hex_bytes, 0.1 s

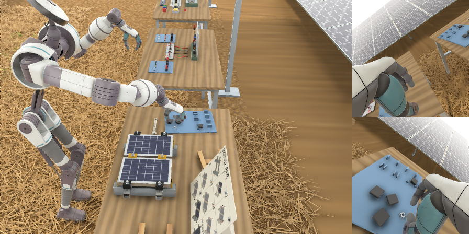R 23 1177 1664, 0 100 -1, 100 0 2, 11, tips 24 36 133, 26 80 135, 9 54 93. L -297 942 2273, 0 100 1, -100 0 3, 40, tips 21 -28 153, 33 -89 155, 9 -88 155. Base. Camera 1232, 1 56 83, 100 -2 0

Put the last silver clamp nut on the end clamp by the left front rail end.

80C80281A7FD8027ECE9A800800800800800800800800800800800800800800800AA7800800800800800800800800800800800800
